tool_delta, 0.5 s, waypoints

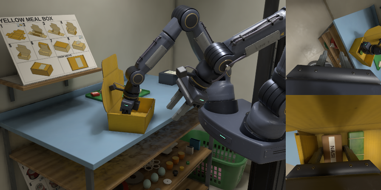R -77 507 1155, -20 98 5, 20 0 98, 68. L 100 330 845, -52 82 23, -28 -42 86, 40. Base. Camera 1346, 0 31 95, 100 -1 0

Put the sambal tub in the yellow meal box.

R509500458 L500500500 B500500500
